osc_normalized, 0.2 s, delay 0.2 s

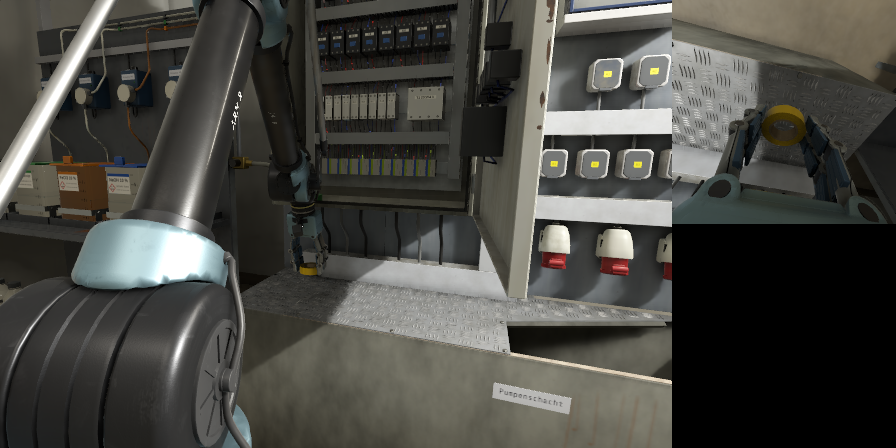R 648 691 663, 17 17 -97, -70 71 0, 59. Camera 291 -285 973, 40 90 -18, 91 -41 1

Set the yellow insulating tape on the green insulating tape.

[-0.044, 0.041, 0.278, 0.000, 0.000, 0.000, 0.20]
